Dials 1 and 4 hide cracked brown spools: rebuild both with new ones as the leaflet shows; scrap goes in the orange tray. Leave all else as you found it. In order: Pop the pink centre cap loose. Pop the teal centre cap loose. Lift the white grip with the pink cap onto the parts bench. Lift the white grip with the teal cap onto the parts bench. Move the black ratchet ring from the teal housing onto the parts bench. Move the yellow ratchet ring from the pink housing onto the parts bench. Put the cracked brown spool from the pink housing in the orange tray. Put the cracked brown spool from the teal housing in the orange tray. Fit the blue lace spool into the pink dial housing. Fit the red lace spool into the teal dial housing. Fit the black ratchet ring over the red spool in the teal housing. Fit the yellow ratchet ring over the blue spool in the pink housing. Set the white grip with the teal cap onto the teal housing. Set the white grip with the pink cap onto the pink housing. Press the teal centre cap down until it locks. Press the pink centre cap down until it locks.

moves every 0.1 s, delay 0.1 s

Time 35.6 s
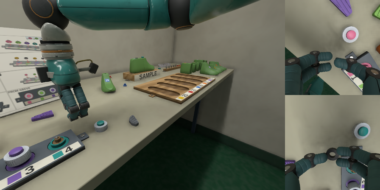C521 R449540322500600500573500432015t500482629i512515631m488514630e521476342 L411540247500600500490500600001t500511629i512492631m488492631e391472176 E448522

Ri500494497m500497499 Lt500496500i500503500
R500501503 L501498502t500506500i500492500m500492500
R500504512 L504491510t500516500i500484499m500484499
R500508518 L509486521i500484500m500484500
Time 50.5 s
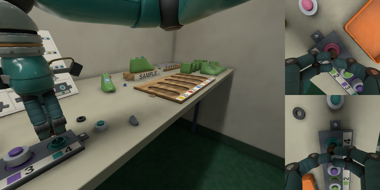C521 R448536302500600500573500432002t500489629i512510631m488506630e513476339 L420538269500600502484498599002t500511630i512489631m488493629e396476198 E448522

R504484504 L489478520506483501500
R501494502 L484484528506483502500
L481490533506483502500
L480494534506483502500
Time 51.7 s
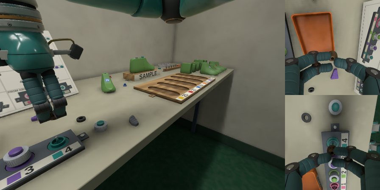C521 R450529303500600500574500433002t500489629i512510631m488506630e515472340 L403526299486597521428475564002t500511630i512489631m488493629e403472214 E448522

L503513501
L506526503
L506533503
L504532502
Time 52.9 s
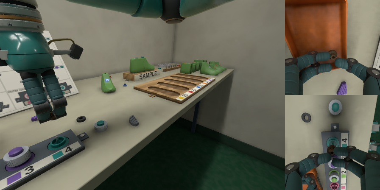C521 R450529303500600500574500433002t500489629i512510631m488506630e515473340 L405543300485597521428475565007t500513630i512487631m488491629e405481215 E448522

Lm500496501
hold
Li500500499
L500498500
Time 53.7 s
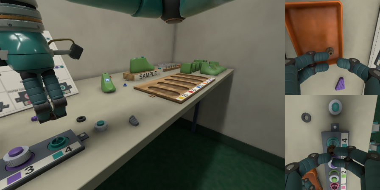C521 R450529303500600500574500433002t500489629i512510631m488506630e515473340 L405537300485597521428475565013t500516630i512485630m488486630e404479215 E448522

L500472500
L500476500
L500487500
L500496500
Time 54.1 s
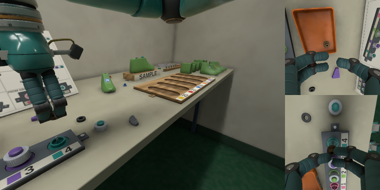C521 R450529303500600500574500433002t500489629i512510631m488506630e515473340 L405526300485597521428475565013t500516630i512485630m488486630e404472215 E448522

hold
hold
R491494498500505504500 L500501489498500499500
R479488496500509508500 L501501476496500497500
R469483494501511510500 L501502464495500496500e487497476
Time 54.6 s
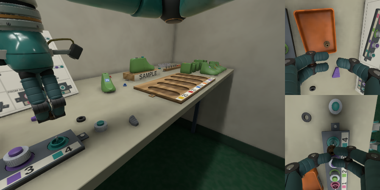C521 R448528302498600500572502431002t500489629i512510631m488506630e514472340 L405526298486597520428476565013t500516630i512485630m488486630e403472213 E448522

R462480492501511510500 L502503456494500496500
R458480492500511510500 L502503452494500496500
R457485492500511510500 L502503452494500495500
R456496491501511510500 L502502453494500495500
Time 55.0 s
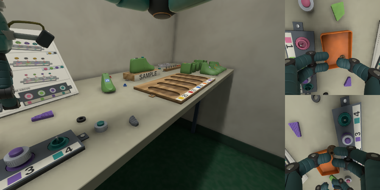C521 R432520299483599502559511420002t500489629i512510631m488506630e506470336 L406527280491599512427486566013t500516630i512485630m488486630e397471201 E448522

R455506491501511510500 L503503454494500496500
R456514491500512510500 L502503460494500496500
R457516491500511511500t500502500i500495497e478509482 L501501469494500496500
R464516493501511511500 L501501483496500497500
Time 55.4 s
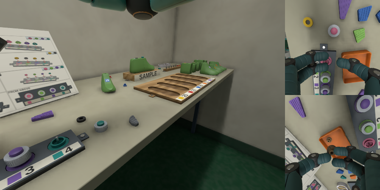C521 R412521295471595506541519411002t500489629i512510631m488506630e495473328 L408528260497600504426495567013t500516630i512485630m488486630e393471186 E448522

R473513495501510510500
R485509497500506506500 L500500500
R495503499
Ri500497498
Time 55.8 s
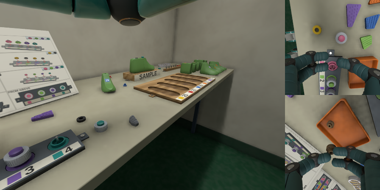C521 R400526293460591511526523406002t500489630i512509630m488506630e489476322 L408529256500600501426500567013t500516630i512485630m488486630e392471183 E448522

hold
R500502499i500497499 L500500500
R497510495t500503498
R494520491
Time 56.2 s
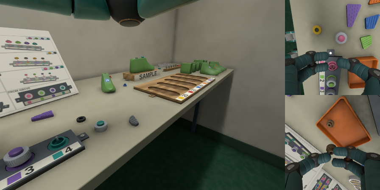C521 R399527293460591511526523406002t500489630i512509631m488506630e489476322 L408528256500600500426500567013t500516630i512485630m488486630e392471183 E448522

R494527492
R496528495
R499521498
R500513499t500502499i500498499
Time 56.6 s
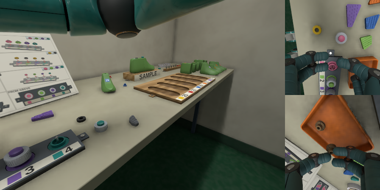C521 R397538290460591511526523406002t500489630i512509631m488506630e487482319 L408529256500600500426500567013t500516630i512485630m488486630e392471183 E448522

R500506500t500501500i500499500
Rt500499500i500501500m500501500
Rt500498500i500502500m500503500
Rt500496500i500504500m500504500
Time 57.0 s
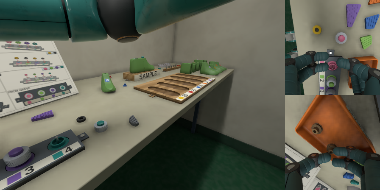C521 R397541289460591511526523406002t500488630i512510631m488506630e487484318 L408528256500600501426500567013t500516630i512485630m488486630e392471183 E448522

Rt500495500i500505500m500507501
Rm500506501
Rt500499499m500505501
hold
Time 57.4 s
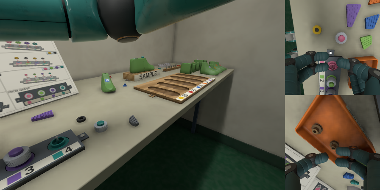C521 R397541289460591511526523406013t500484630i512514631m488513630e487484318 L408528256500600500426500567013t500516630i512485630m488486630e392471183 E448522

hold
R500498500
R500487500
R500474500
R500468500
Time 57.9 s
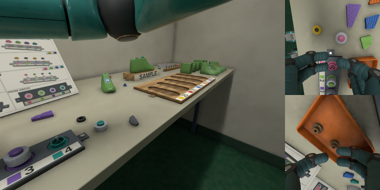C521 R397538289460591511526523406014t500484630i512515631m488515631e487483319 L408529256500600500426500567013t500516630i512485630m488486630e392471183 E448522

R500470500
R499481500
hold
R500500500
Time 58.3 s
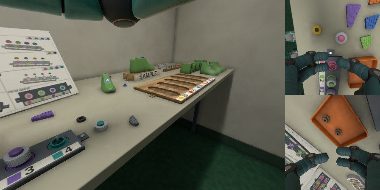C521 R397527289460591511526523406014t500484630i512515631m488515631e486477320 L408528256500600501426500567013t500516630i512485630m488486630e392471183 E448522

hold
E502500
E519500
E548500
E580500
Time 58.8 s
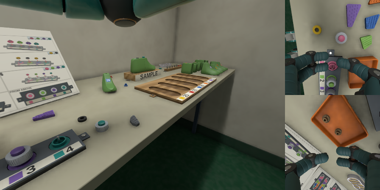C521 R399527291460591512524523406014t500484630i512515631m488515631e488477320 L409528257500600500427500569013t500516630i512485630m488486630e391471185 E449522

E603500
E609500
E596500
E566500
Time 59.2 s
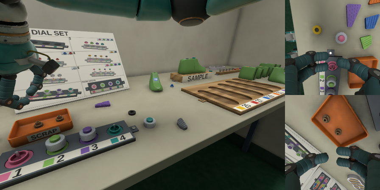C521 R430527324468591526487523404014t500484630i512515631m488515631e523477316 L426528288500600500459500591013t500516630i512485630m488486630e383471228 E472522

hold
hold
hold
hold
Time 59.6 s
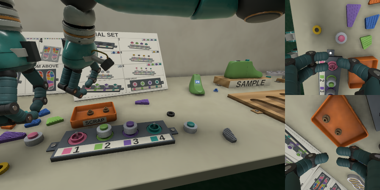C521 R453527336474591533466523409014t500484630i512515631m488515631e542477308 L441528303500600500480500598013t500516630i512485630m488486630e385471254 E485522

hold
hold
R510500496498496497500
R522500491495491494500
R533501487494489492500
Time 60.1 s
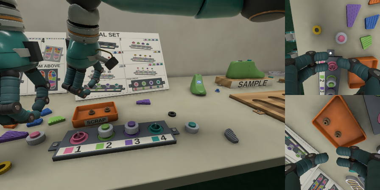C521 R456527335476592530470522407014t500484630i512515631m488515631e544476308 L442529303500600500481500598013t500516630i512485630m488486630e386471254 E485522

R540502485494489492500 L502500500
R543502483493489492500 L509500502
R543502482493489492500 L517500505
R544502482494489492500e533493499 L526500507
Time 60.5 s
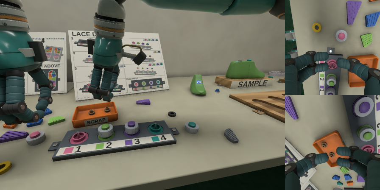C521 R474527328483597518488516402014t500484630i512515631m488515631e557475309 L444528303500600500481500598013t500516630i512485630m488486630e387471255 E485522

R544502482494489492500 L531500508
R543502482493489492500 L529500507
R542502483493489492500 L524500506
R536502486493489492500 L513500503
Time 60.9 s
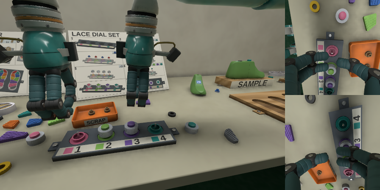C521 R493528320492599507507508401014t500484630i512515631m488515631e571473308 L456529307500600500481500598013t500516630i512485630m488486630e395472262 E485522

R528501489494489492500 L504500501500500500500
R515501493496493495500
R504500498
hold
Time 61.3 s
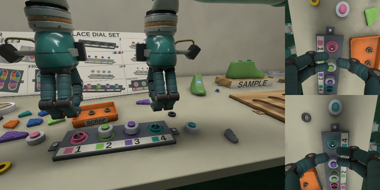C521 R503529316500600500520500402014t500484630i512515631m488515631e578472307 L459529307500600500481500598013t500516630i512485630m488486630e398472264 E485522

hold
hold
B501498498
B504494495
B507489492
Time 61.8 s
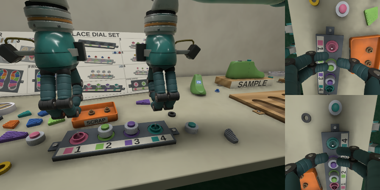C521 R503529316500600500520500402014t500484630i512515631m488515631e578472307 L459529307500600500481500598013t500516630i512485630m488486630e398473265 E485522

B509484488
B512481485
B514477482
B516473479
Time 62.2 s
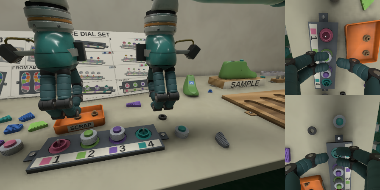C521 R503529316500600500520500402014t500484630i512515631m488515631e578472307 L459529307500600500481500598013t500516630i512485630m488486630e398473264 E485522

B518470477
B519468475
B520466473
B521464472
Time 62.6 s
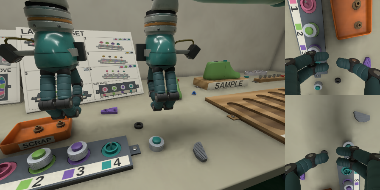C521 R503529316500600500520500402014t500484630i512515631m488515631e578472306 L459529307500600500481500598013t500516630i512485630m488486630e398472264 E485522

B522463471
B522462470
B523462470
B522463471
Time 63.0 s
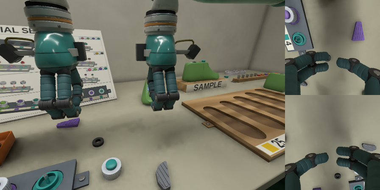C521 R503529316500600500520500402014t500484630i512515631m488515631e578472306 L459529307500600500481500598013t500516630i512485630m488486630e398472264 E485522

B521464472
B521465472
B520467474
B518470476
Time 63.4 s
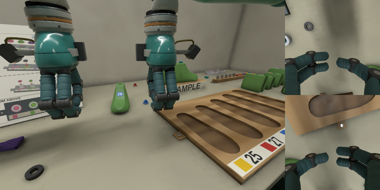C521 R503529316500600500520500402014t500484630i512515631m488515631e578472307 L459529307500600500481500598013t500516630i512485630m488486630e398472264 E485522

B516473479
B514476481
B512480484
B510484487
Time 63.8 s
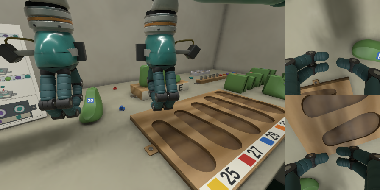C521 R503529316500600500520500402014t500484630i512515631m488515631e578472306 L459529307500600500481500598013t500516630i512485630m488486630e398472264 E485522

B508488491
B505492494
hold
hold
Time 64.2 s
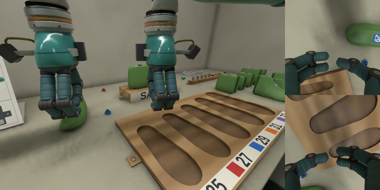C521 R503529316500600500520500402014t500484630i512515631m488515631e578472306 L459529307500600500481500598013t500516630i512485630m488486630e398472264 E485522

hold
hold
hold
L502495508500492500500t500503500i500497500m500496500
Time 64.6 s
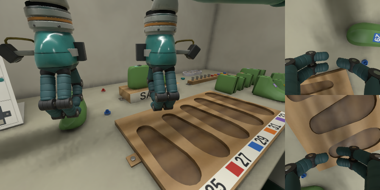C521 R503529316500600500520500402014t500484630i512515631m488515631e578472307 L459529307500600500481500598013t500516630i512485630m488486630e398473264 E485522

L503488516500484500500t500506500i500494500m500493500
L505483524500482500500
L507483529500482500500
L508492534500481500500
